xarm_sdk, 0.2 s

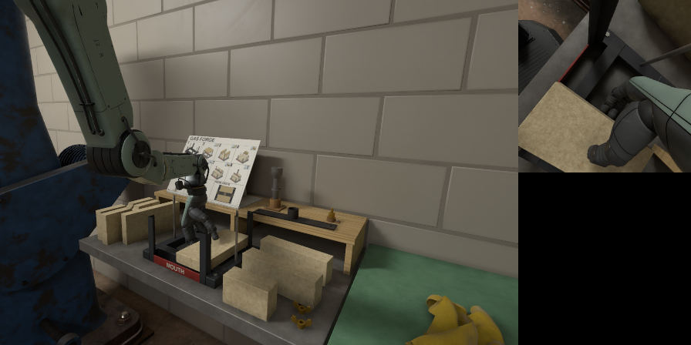R 481 186 836, 19 -68 -71, -19 68 -70, 65, tips 20 14 149, 30 98 150, 8 98 150, -13 48 80. Base. Camera 27 -512 1222, 69 70 -17, 72 -69 4
arm.set_servo_cartesian([480.5, 185.8, 836.4, -135.2, 0.1, -164.7])
arm.set_gripper_position(481)
arm.move_thumb(19.6, 13.7, 148.5)
arm.move_index(30.4, 97.7, 149.7)
arm.move_middle(7.9, 98.2, 150.3)
arm.move_ring(-13.3, 48.4, 80.0)
base.move(0.0, 0.0, 0.0)

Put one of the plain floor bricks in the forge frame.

arm.set_servo_cartesian([479.2, 188.6, 850.8, -142.0, 0.2, -164.7])
arm.set_gripper_position(483)
arm.move_thumb(19.7, 13.7, 148.5)
arm.move_index(30.4, 98.4, 149.5)
arm.move_middle(8.5, 98.8, 149.5)
arm.move_ring(-13.3, 48.4, 79.8)
